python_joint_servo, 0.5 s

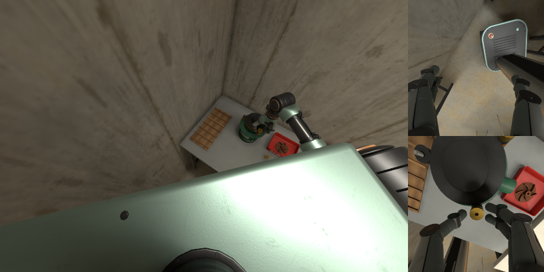R joints -6 38 104 38 -96 118, 391 -405 194, 0 1 -100, -33 -94 0, 33, tips 0 -25 146, 12 24 146, -12 24 146. L joints -58 10 116 6 -58 80, 70 275 53, 0 0 -100, -27 -96 0, 126, tips 0 75 146, 12 -74 147, -12 -74 147. Torso joints 907. Base. Camera 111 -15 867, 42 -10 -90, -23 -97 0
right.servo_j([-0.098, 0.665, 1.818, 0.670, -1.668, 2.064])
right.gripper.move(0.033)
right.move_thumb(0.000, -0.025, 0.146)
right.move_index(0.012, 0.024, 0.146)
right.move_middle(-0.012, 0.024, 0.146)
left.servo_j([-1.006, 0.177, 2.016, 0.110, -1.005, 1.389])
left.gripper.move(0.126)
left.move_thumb(0.000, 0.075, 0.146)
left.move_index(0.012, -0.074, 0.147)
left.move_middle(-0.012, -0.074, 0.147)
torso.move(0.907)
base.move(0.000, 0.000, 0.000)

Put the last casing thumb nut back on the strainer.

right.servo_j([-0.157, 0.790, 1.911, 0.786, -1.655, 1.983])
right.move_index(0.012, 0.025, 0.146)
left.servo_j([-1.007, 0.176, 2.016, 0.110, -1.005, 1.389])
left.move_thumb(0.000, 0.075, 0.145)
